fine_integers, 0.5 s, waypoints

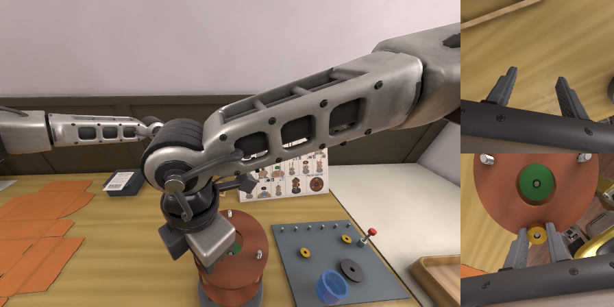R 243 94 255, 0 0 -100, -55 -84 -1, 26. L 480 320 161, 0 0 -100, -50 -87 0, 58. Base. Camera 127 19 550, 82 18 -54, 21 -98 0
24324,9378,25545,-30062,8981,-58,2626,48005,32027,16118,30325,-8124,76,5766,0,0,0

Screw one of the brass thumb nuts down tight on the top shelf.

24257,9273,25537,-21374,22948,-36,1719,48006,32007,16136,30327,-8123,81,5766,3,1,0
